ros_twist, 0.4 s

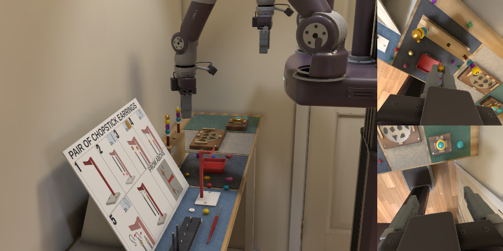R 238 -337 1127, 0 -1 -100, 0 -100 1, 94. L 446 61 981, 1 0 -100, 39 -92 0, 12. Base. Camera 117 1372 1389, 23 -92 -31, -97 -23 -2

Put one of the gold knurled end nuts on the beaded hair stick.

right_twist: {linear: {x: 0.000, y: -0.001, z: 0.000}, angular: {x: 0.00, y: 0.00, z: 0.00}}
right_gripper: {position: 0.094}
left_twist: {linear: {x: 0.072, y: -0.124, z: 0.083}, angular: {x: 0.00, y: -0.01, z: -0.13}}
left_gripper: {position: 0.000}
cmd_vel: {linear: {x: 0.000, y: 0.000}, angular: {z: 0.000}}
